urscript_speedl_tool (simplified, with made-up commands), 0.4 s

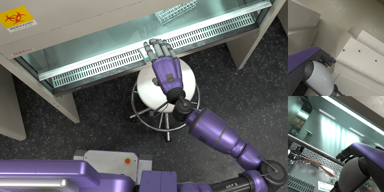R -42 1705 637, -31 75 58, -15 -64 75, 168, tips 26 -19 216, 37 181 219, 7 186 218, -22 185 213, -49 181 180. L -627 777 421, 70 42 58, 65 -2 -76, 168, tips 26 19 216, 37 -182 218, 7 -183 219, -22 -184 213, -49 -181 180. Camera 1933, -5 96 26, 100 5 0

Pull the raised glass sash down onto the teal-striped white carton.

right: speedl(in_tool([-0.030, -0.111, 0.143, 0.04, -0.01, -0.01]), a=5)
right: rq_move(0)
right: set_thumb([0.000, 0.000, 0.000])
right: set_index([0.000, 0.002, -0.002])
right: set_middle([0.001, -0.005, 0.001])
right: set_ring([-0.002, -0.006, -0.001])
right: set_little([0.000, 0.000, 0.000])
left: speedl(in_tool([0.000, 0.000, 0.000, 0.00, 0.00, 0.00]), a=5)
left: rq_move(0)
left: set_thumb([0.000, 0.000, 0.000])
left: set_index([0.000, 0.000, 0.000])
left: set_middle([0.000, 0.000, 0.000])
left: set_ring([0.000, 0.000, 0.000])
left: set_little([0.000, 0.000, 0.000])
